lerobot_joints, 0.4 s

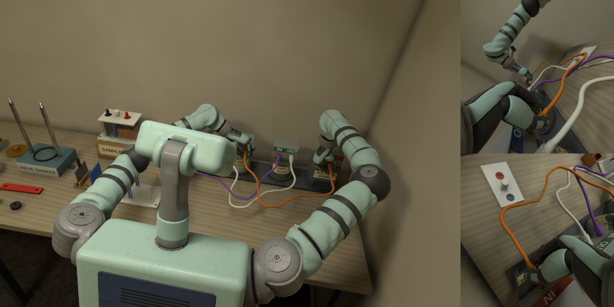R joints 121 73 -102 69 141 -100 -55, 630 -410 148, 19 -61 -77, -15 75 -64, 9, tips 14 25 105, 20 47 106, 6 48 106. L joints 99 25 -49 56 130 -76 -31, 630 -105 151, 5 -32 -95, 9 95 -31, 10, tips 13 -25 105, 20 -46 106, 5 -48 106. Torso joints 112. Base. Camera -248 -149 850, 78 9 -62, 17 -98 7
{"right_j1.pos": 120.6, "right_j2.pos": 73.4, "right_j3.pos": -102.2, "right_j4.pos": 68.8, "right_j5.pos": 140.6, "right_j6.pos": -100.3, "right_j7.pos": -55.4, "right_grip.pos": 12, "right_thumb_x.pos": 13.9, "right_thumb_y.pos": 25.2, "right_thumb_z.pos": 105.3, "right_index_x.pos": 19.9, "right_index_y.pos": 46.5, "right_index_z.pos": 105.9, "right_middle_x.pos": 6.1, "right_middle_y.pos": 47.7, "right_middle_z.pos": 106.4, "left_j1.pos": 99.3, "left_j2.pos": 24.7, "left_j3.pos": -48.5, "left_j4.pos": 56.4, "left_j5.pos": 129.9, "left_j6.pos": -76.0, "left_j7.pos": -31.0, "left_grip.pos": 12, "left_thumb_x.pos": 12.9, "left_thumb_y.pos": -24.6, "left_thumb_z.pos": 105.2, "left_index_x.pos": 19.9, "left_index_y.pos": -46.2, "left_index_z.pos": 106.0, "left_middle_x.pos": 5.5, "left_middle_y.pos": -47.5, "left_middle_z.pos": 105.9, "t1.pos": 111.9, "forward.pos": 0.0, "left.pos": 0.0, "turn_left.pos": 0.0}

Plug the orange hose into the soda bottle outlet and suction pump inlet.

{"right_j1.pos": 119.9, "right_j2.pos": 71.3, "right_j3.pos": -101.8, "right_j4.pos": 65.1, "right_j5.pos": 141.2, "right_j6.pos": -101.0, "right_j7.pos": -56.7, "right_grip.pos": 0, "right_thumb_x.pos": 13.7, "right_thumb_y.pos": 39.3, "right_thumb_z.pos": 101.3, "right_index_x.pos": 18.6, "right_index_y.pos": 40.2, "right_index_z.pos": 103.7, "right_middle_x.pos": 5.3, "right_middle_y.pos": 40.5, "right_middle_z.pos": 103.3, "left_j1.pos": 100.2, "left_j2.pos": 23.1, "left_j3.pos": -47.9, "left_j4.pos": 52.0, "left_j5.pos": 130.8, "left_j6.pos": -77.5, "left_j7.pos": -33.0, "left_grip.pos": 0, "left_thumb_x.pos": 13.7, "left_thumb_y.pos": -37.6, "left_thumb_z.pos": 101.9, "left_index_x.pos": 19.4, "left_index_y.pos": -40.9, "left_index_z.pos": 104.1, "left_middle_x.pos": 5.2, "left_middle_y.pos": -41.5, "left_middle_z.pos": 103.4, "t1.pos": 111.9, "forward.pos": 0.0, "left.pos": 0.0, "turn_left.pos": 0.0}
